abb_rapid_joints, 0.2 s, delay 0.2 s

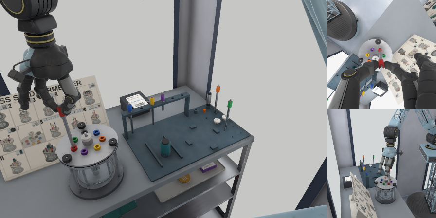R joints -19 33 36 97 -22 54 2, 550 491 342, 2 5 -100, 49 87 5, 11, tips 0 -19 175, 30 95 176, 0 16 178, -30 98 175. Torso joints 646. Camera 2 285 690, 81 -12 -58, -16 -99 -1
MoveAbsJ [-18.6,33.5,35.9,96.6,-22.0,54.2,1.7], vmax, fine, tool0;
g_MoveTo 11.4;
Set_thumb [0.0,-19.1,175.5];
Set_index [30.3,95.3,175.9];
Set_middle [0.0,15.6,178.1];
Set_ring [-30.3,98.3,175.2];
Set_torso [646.2];

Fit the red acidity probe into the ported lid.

MoveAbsJ [-18.8,33.9,35.6,96.9,-22.3,53.4,1.9], vmax, fine, tool0;
g_MoveTo 0.5;
Set_thumb [0.0,-5.7,169.9];
Set_index [30.3,95.0,176.0];
Set_middle [0.0,-6.9,168.0];
Set_ring [-30.3,98.5,175.2];
